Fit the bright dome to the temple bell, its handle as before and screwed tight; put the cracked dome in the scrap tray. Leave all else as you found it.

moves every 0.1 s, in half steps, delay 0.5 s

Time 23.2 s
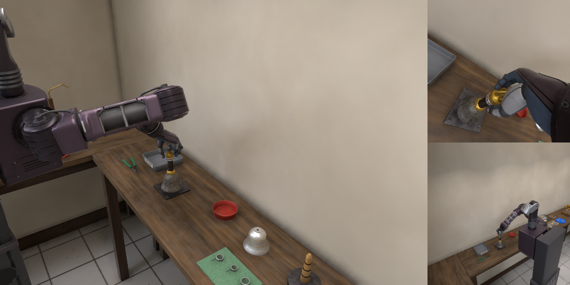C527 R461652527499600500595501531034t513516605i520563606m505562606r492534552l482533548e471578465

R496496502500560500500
R498496501500522500500t500506500i500494500m500494500e486498512
Rt500501499m500498499
Rt501513496i499494498m500494497r500500499
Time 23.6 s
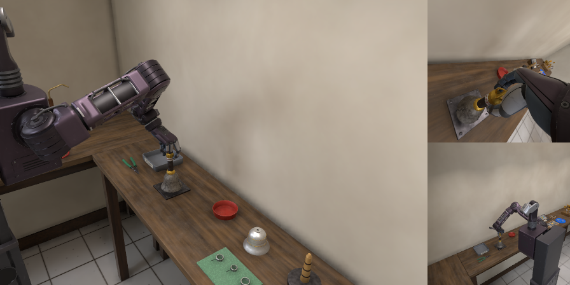C527 R461652527500600501587500451034t512516605i520563606m505562606r492534555l482533549e456568485

Rt503524492i499489496m500489495r500500497l501501498
Rt503530488i498486495m499486494
R497498499500490500500t502521493i499491497m499490496r500500497
R497498499500450500500l500500498e508482485
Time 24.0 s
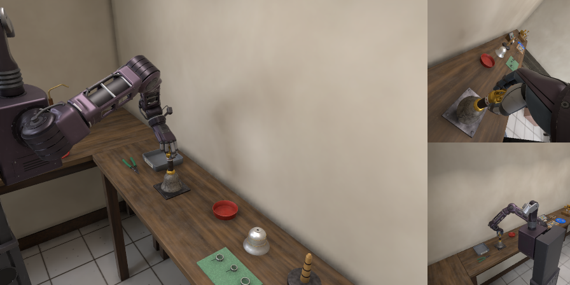C527 R461652527500600500563500422025t512520605i520557606m505557606r492534556l482533550e448566493

R497498499500410500500i499490497r500500498e519472470
R497498499500392500500r500500498l500500498e534478456
R499498498500390500500t501522492i499488497m500489496r500500498l500500498e551492441
R499498498500392500500t501525491i498487496m500487495r500500498e569512423
